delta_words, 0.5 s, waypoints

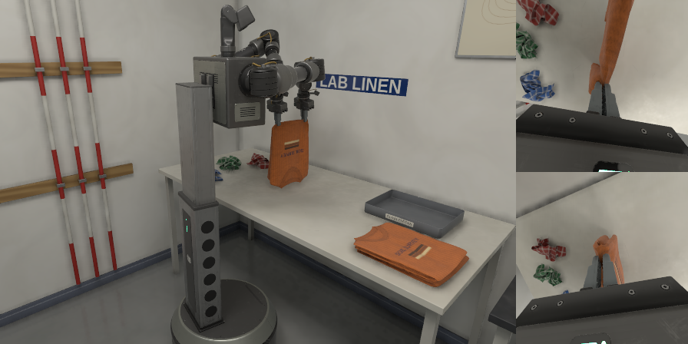R 261 360 1976, 10 96 26, 64 13 -75, 6. L 107 359 1851, 9 97 23, 64 12 -76, 3. Base. Camera 736, 0 32 95, 100 -1 0

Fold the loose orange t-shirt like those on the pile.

R right 19 up 54 near 36 tipnear 3 cw 16 tipleft 2 close 1 L left 8 up 53 away 7 tipnear 2 cw 16 tipleft 1 close 2 B500500500
